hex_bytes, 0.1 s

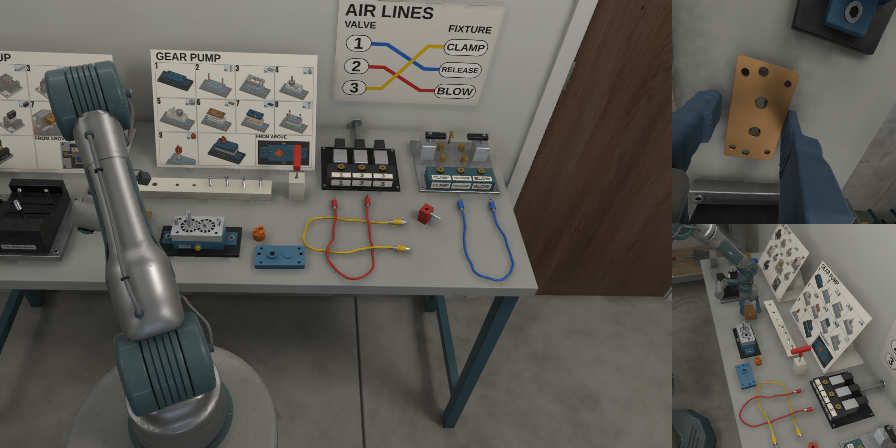R -446 1059 940, 0 99 -13, -2 -13 -99, 68. Camera 1928, 4 73 68, 100 -6 0

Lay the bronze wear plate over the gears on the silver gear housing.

8008008007F8802800AD7
